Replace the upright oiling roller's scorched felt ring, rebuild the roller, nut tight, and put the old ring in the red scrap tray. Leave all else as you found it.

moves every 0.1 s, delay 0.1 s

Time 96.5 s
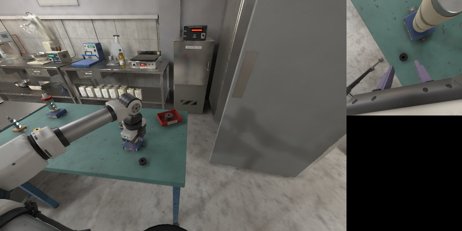C537 R457623346495600504526497597054e412563267

R503541497497490496500
R501532499498492497500
R500522500
R500514500
R500507500
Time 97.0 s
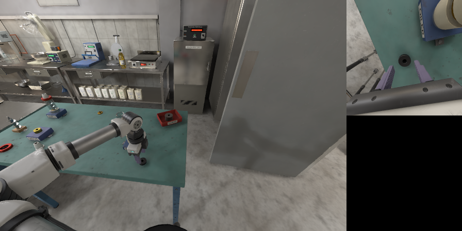C537 R458640344500600500512500599054e411571268

R500503500
R500501500
hold
hold
R500504500
R500509500500499500500
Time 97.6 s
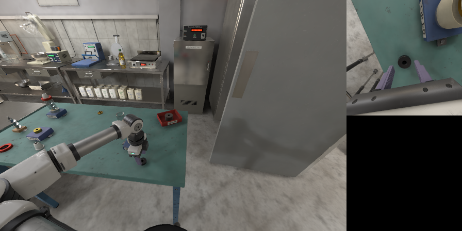C537 R458642344500600500512500599054e411572268

R499516501
R499519501
R500517500
R500511500
R500506500
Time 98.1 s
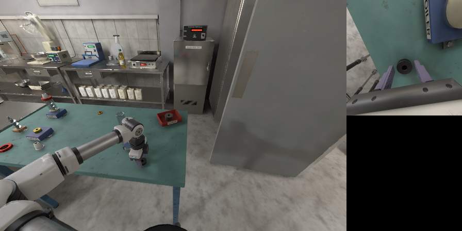C537 R458649345500600500511500599054e411575269

hold
hold
R500500500500500500460
R500500500500500500460
R500500500500500500460
R500500500500500500460
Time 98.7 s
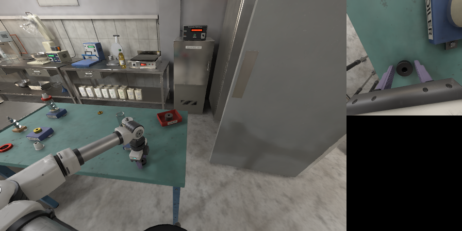C537 R457651345500600500511500599041e410576269

R500500500500500500490
R500500500500500500490
R500500500500500500490
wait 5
R500495500500499500500
R500489500500498500500
R500479500500495500500
R500469500500492500500
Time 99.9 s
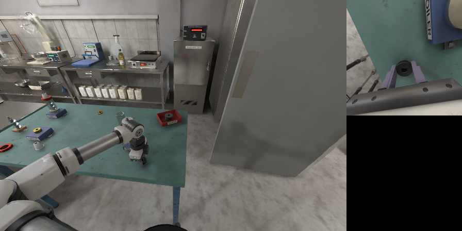C537 R458649345500600500510500600038e411575269

R500459501500490500500
R499452501500489500500e503478497
R498449502500488500500e504477497
R497448504499487500500e505475498
R495448507499487500500e507474501
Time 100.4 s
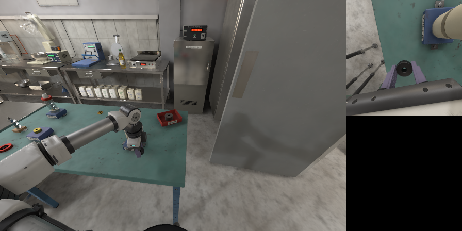C537 R457627345500600500492500600038e412564267

R494449510500487500500
R491451514500488500500
R489453519500488500500
R485458525500489500500
R481464530500491500500
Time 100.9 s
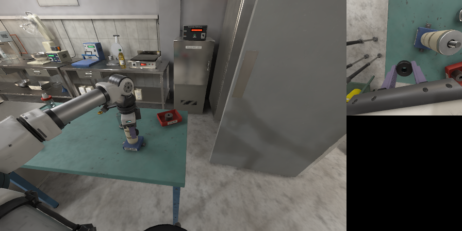C537 R453601351500600500469500595038e416551269

R477475536500493500500
R474485541500495500500
R474498541500495501500
R477509537501494501500
R485517524501492501500
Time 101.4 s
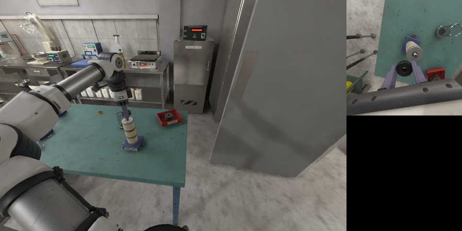C537 R441589370501600499457501590038e423548283

R493518511501491501500
R498514502500492500500
R499508500500494500500
R500505500
hold
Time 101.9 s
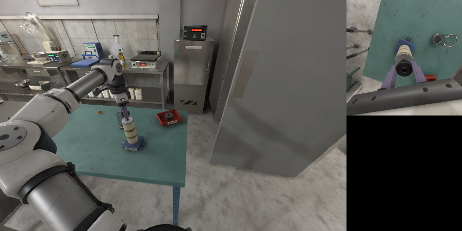C537 R437596376500600500445500584038e424551288

R500501500
hold
hold
R500503500
R501506499
R501509499
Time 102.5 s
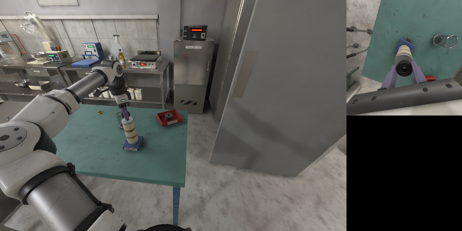C537 R437598376500600500445500584038e424551288

R500509500
R499509500
R500508500
hold
hold
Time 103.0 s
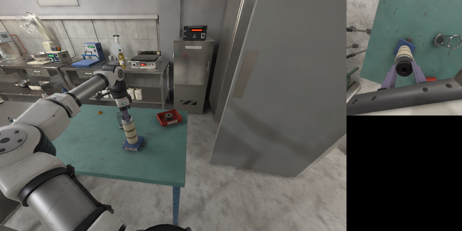C537 R437601376500600500445500584038e423553287

R499504500500512500500e497507500
R499504501500527500500
R499504501500542500500
R500504501501552500500
R500504501501557500500
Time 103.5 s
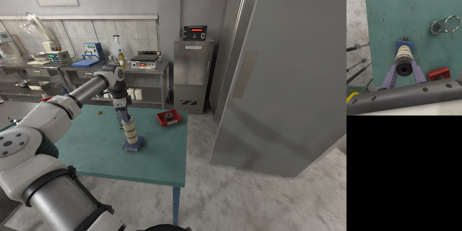C537 R437602376500600500485500599038e422555288

R500504501501558500500
R500504501501559500500
R500503501501559500500
R500503500501559500500
R501503500501559499500
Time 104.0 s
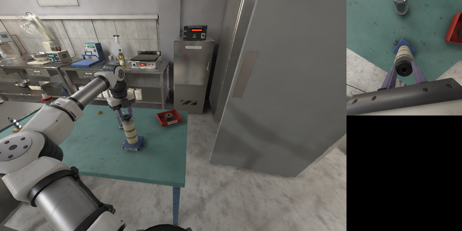C537 R437602376499600500583501556038e422560289

R501503500501559499500
R501503500501558499500
R501503499501558499500
R500503499500559499500e499499497
R500503499500559499500
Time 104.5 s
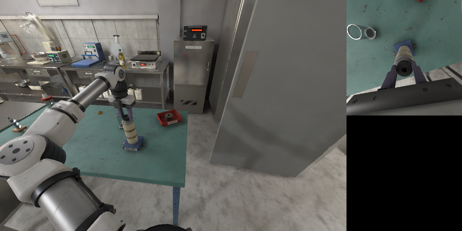C537 R438602376499600500594501467038e421562290

R500502499500559499500
R500502498500559499500
R500502498500559499500
R499502498500558500500e499496497
R499502498500558500500
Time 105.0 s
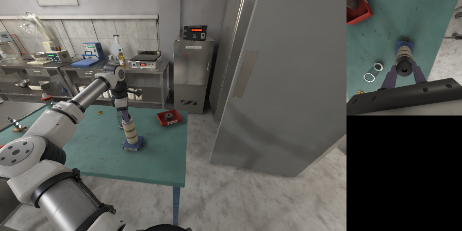C537 R438602376500600500519500402038e421563290

R499502499500558500500
R499502499500559500500
R498502499500559500500
R498501499500559500500e500493496
R498501499500558500500
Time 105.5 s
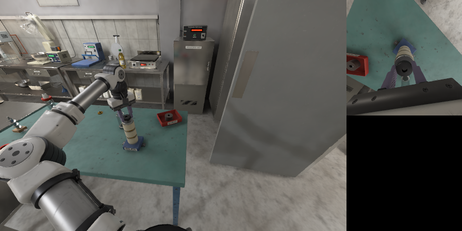C537 R438602376500600500425500434038e421564289

R498501499501555500500
R498501500500536500500
hold
R499501500
hold
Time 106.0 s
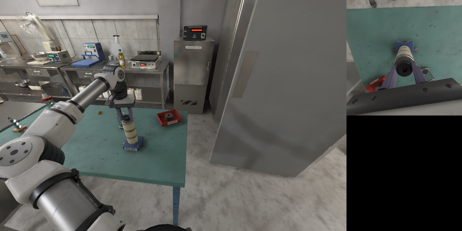C537 R438602375500600500401500490038e421563289

R499501500500500500513
R499501500500498500500
R499500500500496500500
R499500500500496500500
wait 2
R500500500500497500500
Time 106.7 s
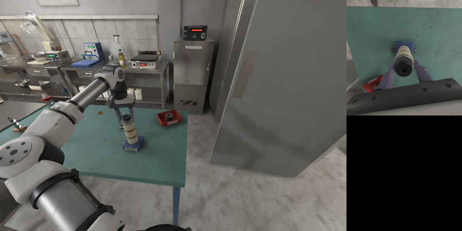C537 R438602375500600500401500486051e421562289

R500500500500478500500
R500500500500458500500e501492497
R500500500500448500500
R500500500500446499500
R500500500500445499500
